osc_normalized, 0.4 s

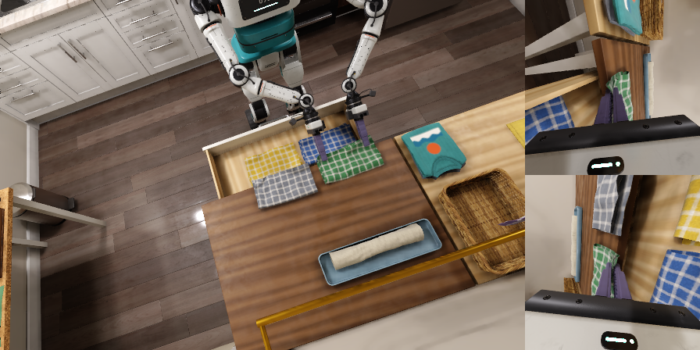R 715 40 811, 87 0 -50, -50 0 -87, 6. L 717 234 813, 87 0 -50, 50 0 87, 4. Base. Camera 1152 -217 1976, -37 -2 -93, 30 94 -14

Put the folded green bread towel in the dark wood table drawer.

[0.000, 0.000, 0.000, 0.000, 0.000, 0.000, 0.94, -0.002, 0.002, -0.002, 0.000, 0.000, 0.000, 0.96, 0.000, 0.000, 0.000]
